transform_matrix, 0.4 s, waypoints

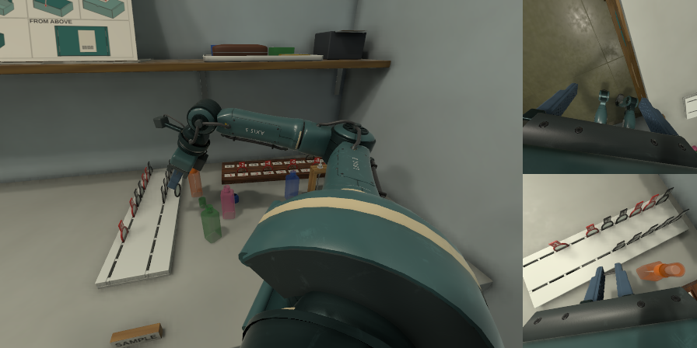R 469 -454 109, 53 7 -84, 34 -93 14, 19. L 520 169 247, 0 0 -100, 0 -100 0, 110. Base. Head -67 29. Camera 65 -83 408, 34 -80 -49, -92 -39 0
right matrix: 0.775 0.342 0.532 0.469 0.363 -0.929 0.069 -0.454 0.518 0.139 -0.844 0.109; gripper: 0.019
left matrix: 1.000 0.001 0.000 0.520 0.001 -1.000 -0.001 0.169 0.000 0.001 -1.000 0.247; gripper: 0.110
base: 0.000 0.000 0.000
head: -1.166 0.509

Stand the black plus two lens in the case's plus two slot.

right matrix: 0.846 -0.109 0.522 0.427 -0.046 -0.990 -0.131 -0.544 0.532 0.087 -0.843 0.108; gripper: 0.016
